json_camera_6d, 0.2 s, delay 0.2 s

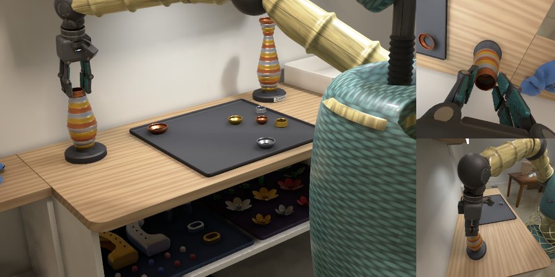R -362 -143 1655, -6 86 51, -83 24 -50, 41. Camera 669, -5 -93 -37
{"arm": {"position": [-0.362, -0.143, 1.655], "rotation": [0.558, 0.452, -0.696, -0.828, 0.245, -0.505], "gripper": 0.041}}

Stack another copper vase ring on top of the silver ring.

{"arm": {"position": [-0.361, -0.139, 1.657], "rotation": [0.632, 0.427, -0.647, -0.772, 0.271, -0.576], "gripper": 0.038}}
